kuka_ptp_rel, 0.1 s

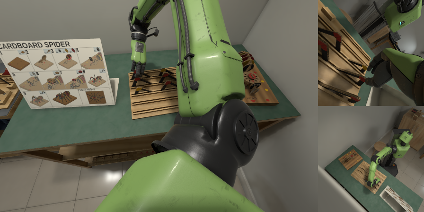R joints -53 138 76 80 8, 457 -352 115, 19 27 -95, -74 67 4, 20, tips 15 29 125, 23 65 126, 6 64 125, -10 40 66. Torso joints 599. Base. Head -52 58. Camera 93 -55 540, 33 -42 -85, -79 -62 0

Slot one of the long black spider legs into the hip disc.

PTP_REL {A1 -0.63, A2 0.23, A3 0.13, A4 -0.94, A5 -0.55}
GRIP(19.9)
